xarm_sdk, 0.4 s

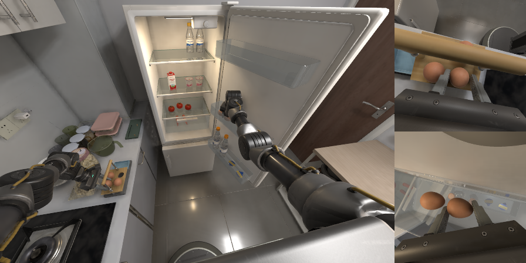R 779 -350 422, 32 -14 -94, -69 -71 -13, 53. L 562 438 219, -1 -41 -91, -100 2 0, 47. Base. Camera 131 -15 974, 70 -14 -70, -19 -98 0
right.set_servo_cartesian([779.0, -349.9, 422.2, -172.0, -18.8, -46.7])
right.set_gripper_position(413)
left.set_servo_cartesian([561.9, 438.3, 219.3, -180.0, -24.2, -91.0])
left.set_gripper_position(361)
base.move(0.0, 0.0, 0.0)

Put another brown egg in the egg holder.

right.set_servo_cartesian([777.7, -350.1, 426.7, -172.0, -18.8, -46.7])
right.set_gripper_position(390)
left.set_servo_cartesian([562.4, 439.4, 224.9, -179.9, -24.2, -91.0])
